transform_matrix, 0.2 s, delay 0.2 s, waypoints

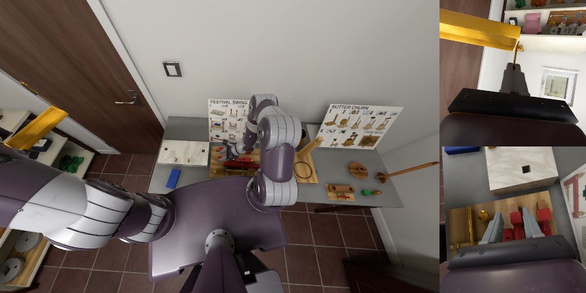R 359 -100 77, 17 62 -77, 96 -27 -1, 41. L 362 618 535, 48 68 -55, -82 57 0, 3. Base. Camera 4 -12 920, 45 -10 -89, -21 -98 0
right matrix: 0.212 0.963 0.169 0.359 0.740 -0.271 0.615 -0.100 0.638 -0.005 -0.770 0.077; gripper: 0.041
left matrix: -0.314 -0.819 0.480 0.362 -0.452 0.573 0.684 0.618 -0.835 -0.002 -0.550 0.535; gripper: 0.003
base: 0.000 0.000 0.000

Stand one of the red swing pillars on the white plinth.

right matrix: 0.208 0.964 0.167 0.362 0.740 -0.266 0.617 -0.098 0.639 -0.005 -0.769 0.047; gripper: 0.037
left matrix: -0.314 -0.820 0.479 0.363 -0.453 0.573 0.683 0.617 -0.834 -0.003 -0.551 0.536; gripper: 0.000
base: 0.001 -0.001 0.001
